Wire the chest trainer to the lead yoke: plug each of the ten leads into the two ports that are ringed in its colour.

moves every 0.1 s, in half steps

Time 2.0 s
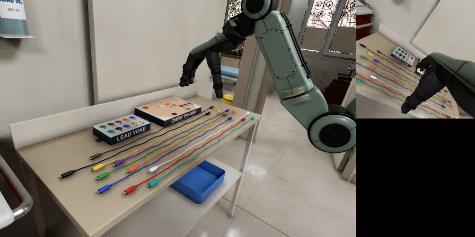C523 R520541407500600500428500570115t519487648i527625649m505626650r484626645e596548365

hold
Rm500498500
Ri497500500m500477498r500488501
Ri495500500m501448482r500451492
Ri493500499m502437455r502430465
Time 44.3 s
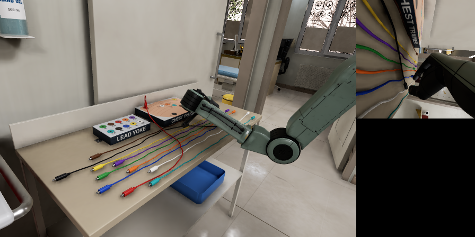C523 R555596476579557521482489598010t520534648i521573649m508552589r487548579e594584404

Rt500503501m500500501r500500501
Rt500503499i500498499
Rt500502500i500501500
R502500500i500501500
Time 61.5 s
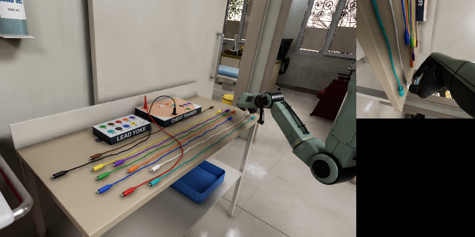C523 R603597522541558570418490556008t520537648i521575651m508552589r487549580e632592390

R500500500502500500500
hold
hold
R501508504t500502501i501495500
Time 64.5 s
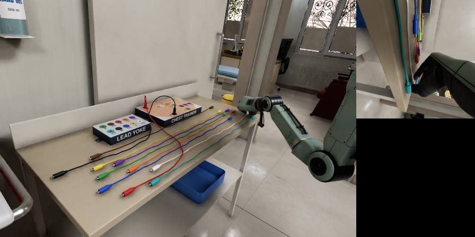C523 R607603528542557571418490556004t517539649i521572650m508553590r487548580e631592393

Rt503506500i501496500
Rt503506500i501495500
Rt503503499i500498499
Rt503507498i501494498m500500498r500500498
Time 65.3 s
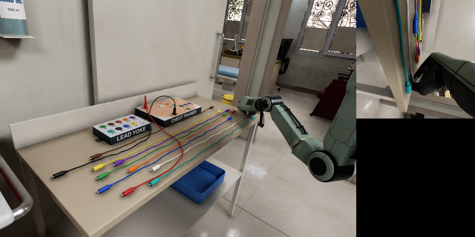C523 R607603528542557571418490556000t517544648i522569650m508553585r487548575e631592393

Rm500500496r500500497
Rm500500496r500501497
hold
Rm500500496r500501497
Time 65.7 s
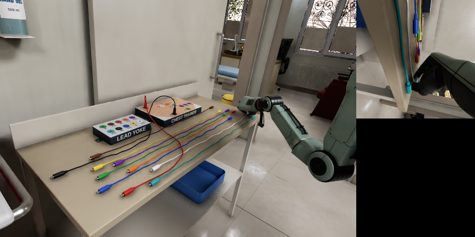C523 R607603528542557571418490556000t517544648i522569650m508553581r487549572e631592393

hold
Rm500500497r500501497
hold
Rt503512497i502488497m500501498r500502499
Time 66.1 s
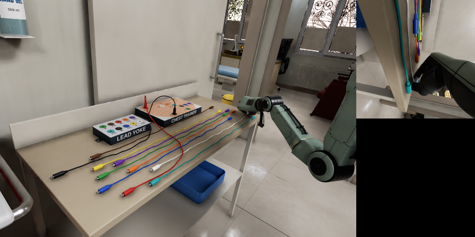C523 R607603528542557571418490556000t517544648i522569650m508553577r487550568e631592393

R498496500t503516495i502485495
R496488499i503484494
R492472500498500502500t503513496i502487495r500500499
R484460498495500505500t502509498i501493498
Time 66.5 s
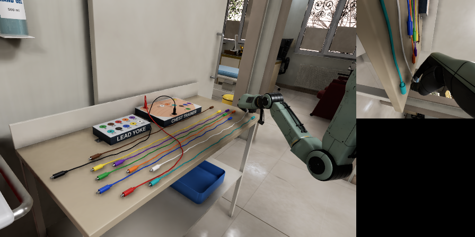C523 R606598528541558570418490556000t517543649i522569650m508554575r487552567e631592394

R460446497486500509500t503508498i501494498
R430434494476498513500t502508498
R409432494470498516500t502509497i501492497
R399442493465498519500t502511497i501490497
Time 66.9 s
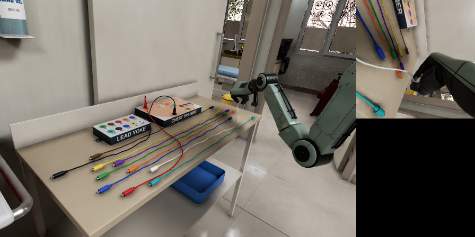C523 R592587527535571561418491557000t518543649i522569650m508554575r487551567e625590409

R395450492464500521500t502513496i502488496
R393458492464500523500t502514496i502486496
R391462493464500523500t503516495i503485495
R391466493464500523500i503484494
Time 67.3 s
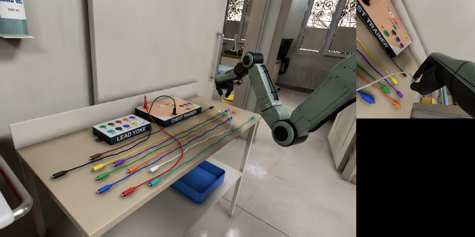C523 R565577524520591536420494559000t517544649i522569650m508554575r487551567e612582429

R389470493462500522500
R391474493462500524500
R391478493464500524500t503517494
R391484493466500525500
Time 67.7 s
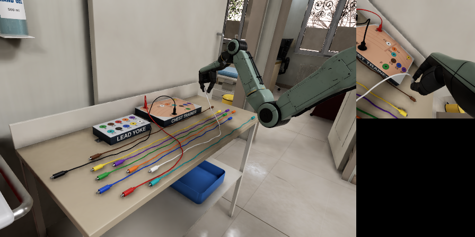C523 R540573521504600508420498561000t517544648i523568650m508554575r487551567e600570443

R389488493466500525500
R389492493464502524500
R389500493463502526500
R390508495465502529500
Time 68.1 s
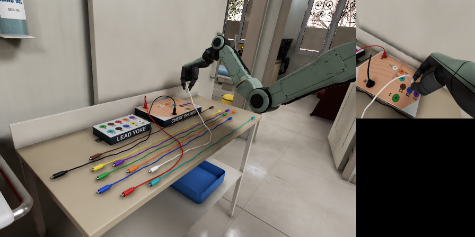C523 R517571518489598484421501561000t517544648i523568650m508554575r487551567e591559452

R399522495465504527500
R409538495468504525500
R427548498472504522500t505516495
R451548499479506518500
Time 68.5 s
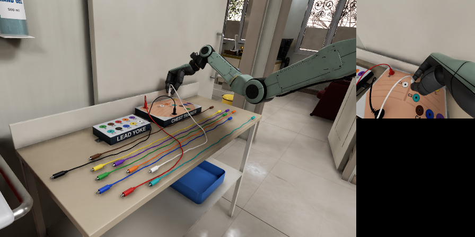C523 R495579516471586458422504562000t517544648i523568650m508554575r487551567e586552456

R473544500487504513500
R487534501494502509500
R496522501497502505500
R500512500500502502500t504514495i501487495
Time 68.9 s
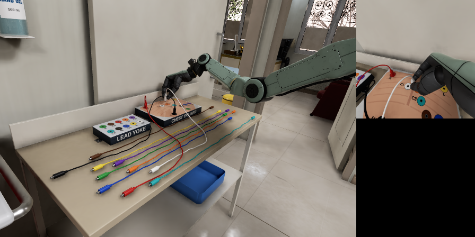C523 R492585516466582454422504563000t517544648i523568650m508554575r487551567e586551456

Rt503509497i500492497
Rt503507498i500494498
hold
hold
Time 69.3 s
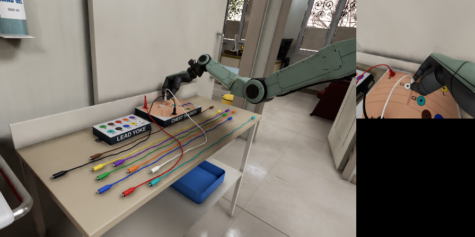C523 R492585516466582454423503563000t518543649i522569650m508554575r487551567e586552456

hold
R492502490
R482504479
R483506478
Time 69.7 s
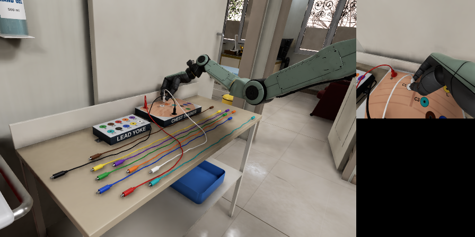C523 R489586513466582454423503563000t518543649i522569650m508554575r487551567e585552455

R489506483
R495508493
R498510498
R498510500
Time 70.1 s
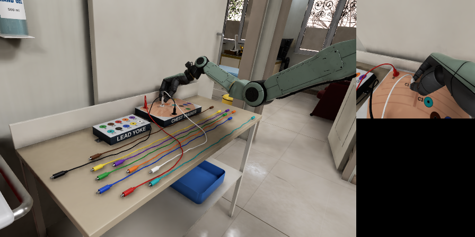C523 R488587511466582454423503563000t518543649i522569650m508554575r487551567e585554453

R498510500
R500510500
R502510500
R502508500t500508498i501492498r500500501
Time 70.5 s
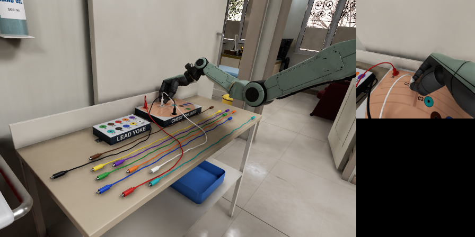C523 R488589512466582454423503563000t519543649i522569650m508554575r487551567e585554453

R500506500500500500500t500510497i502490497
Rt500512497i502489496
R500506498t500513496i502487495
Rt501517495i503484494
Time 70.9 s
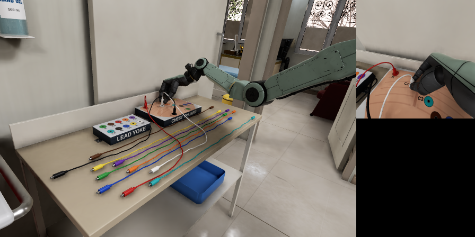C523 R488589512465582455423503563000t519544649i522568650m508554575r487551568e585554453

R500508498t501520493i503481493
R500510498500500500500
R500512498i503481492
R500514498
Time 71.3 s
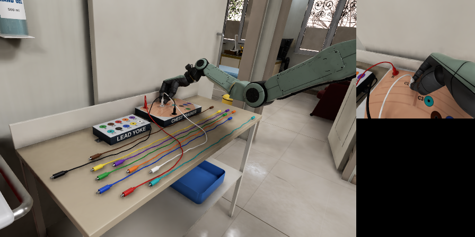C523 R488590512465582455423502564000t518544649i522568650m508554575r487551568e585554453

R498514498
hold
hold
R498506500t501515495i501486495
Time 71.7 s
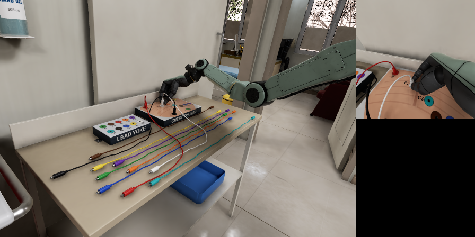C523 R488591512465582455423502564000t516549647i523564648m508554575r487551568e585554453

R498502500t501505499i500496499
R497496495t503492503i500505502
Rt503489503i500508502m500500502r500499503
R497498493502500502500t503489501i499509501r500498505
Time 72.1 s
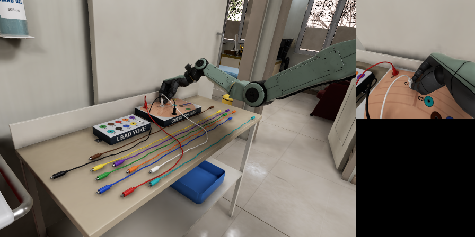C523 R488590512465582455423503564000t517545648i523567650m508554576r487551569e585554453

R495496495t502493500m500500502
R497496495502500502500t501496500m500500502
R499496496503500503500m500500502r500500502
R498498498i499500500m500500502r500499503
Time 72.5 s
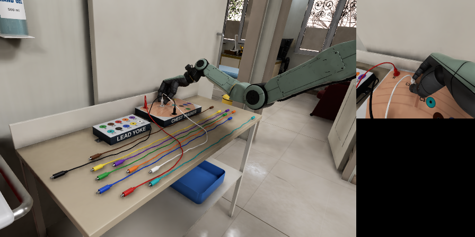C523 R487589510464582456423500564007t519538649i522573650m508554579r487549573e585556451

Ri499501500m500498506r500499504
Rm500499505r500499504
Rt501501500r500500503
Rt501502500i500499500m500500506r500500503
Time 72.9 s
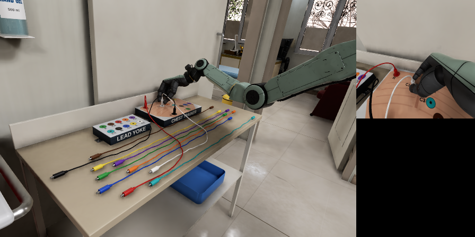C523 R487589511463582456423500564007t519538649i521574650m508553584r487548578e585556451

Rt501505500i500496500
R502500498t500505500
Rt500505500i500496500
Rt499500500i500501500
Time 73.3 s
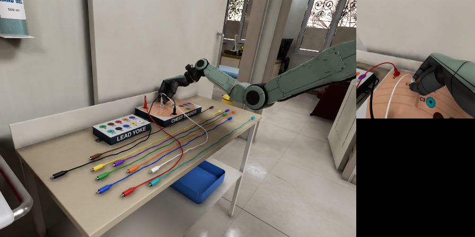C523 R488589510463582456423499564001t520542649i521571650m508552589r487548580e586556451

Rt501513496i502487496m500500499r500500498
Rt503526489i505474489m500500496r500500496
Rt505536483i507466483
Rt504534484m500500496r500500496
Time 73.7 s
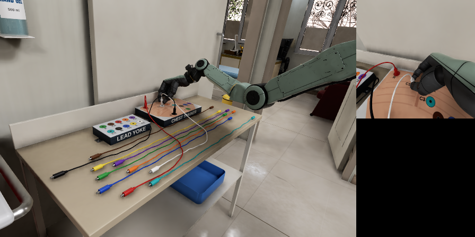C523 R488589510464582456423500564000t520545648i526569650m508553586r487548576e586556451

Ri503465482m500500496r500500497
Rt507533485i506466483m500500496r500500497
Rm500500496r500501497
hold
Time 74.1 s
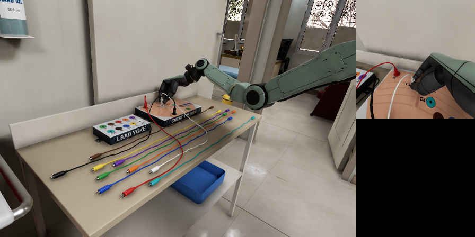C523 R488589510464582456423500564000t519545648i522569650m508553581r487549572e586556451

R500504502t507534484m500500496r500501497
R500506502
Rm500501497r500501497
hold
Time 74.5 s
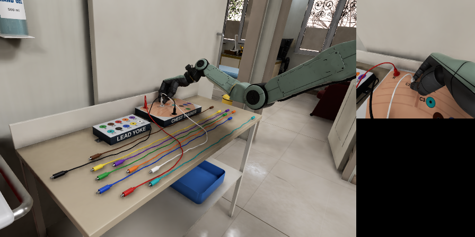C523 R488589511463582456423499564000t519545648i522569650m508553577r487550569e586556451

hold
R502510500r500501499
R502516500
R504518501
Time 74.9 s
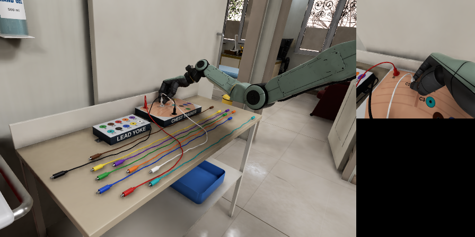C523 R488590511463582457423499564000t520545648i522569650m508554576r487551567e586556451

R504520501
R502520498
hold
hold
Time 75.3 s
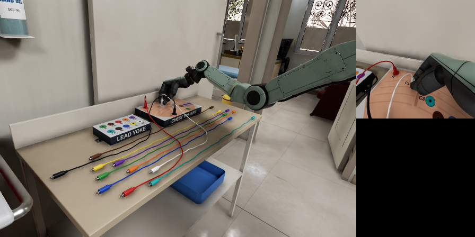C523 R488591511463582457423499564000t520545648i522569650m508554576r487551567e586556451

hold
R502516498
R504518499
R502518498
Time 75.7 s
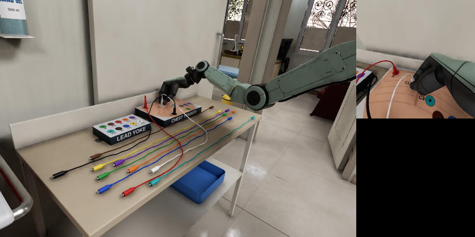C523 R488591511463582457423498564000t520545648i522569650m508554576r487551567e586557451

R501518496
hold
R501520496
hold
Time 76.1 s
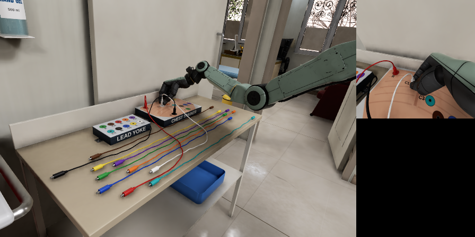C523 R488591511462582457423498564000t520545648i522569650m508554576r487551567e586557451

hold
hold
R501522496
hold
hold
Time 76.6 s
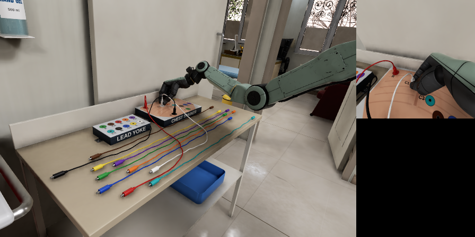C523 R488591511462582457423498564000t521545648i522569650m508554576r487551567e586557451

R501512496t502517494i503482493
R501504496t499500500i500499500
R501502496t500499500i500501500
hold
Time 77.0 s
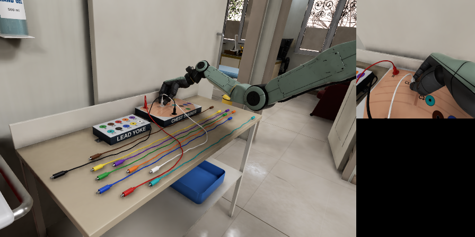C523 R488591511463582457423499564001t520543648i521572650m508554576r487551567e586557451

R504498501t501500500
R507490506t501499500i500500499
R514478509500500498500t501496499i500502499
R524468514505500497500t500496500i499503500
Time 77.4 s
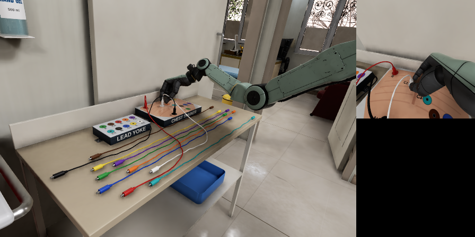C523 R491588512464583457423500564003t521541648i521573649m508554576r487551567e587557452

R543460518510498492500m500500502r500499502
R563456519515498487500t499497501m500499506r500498506
R579460514522498485500m500499504r500499506
R590468508529498480500m500499508r500499507
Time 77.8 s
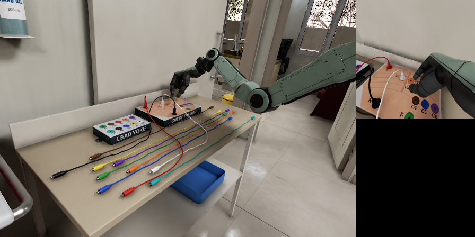C523 R506579516473591470422498563007t520537649i521575650m508553581r487550573e591559451

R600472502534498475500r500499506
R605480499537498474500m499500506r500499505
R612488497540498470500
R616496496543500467500m500500503
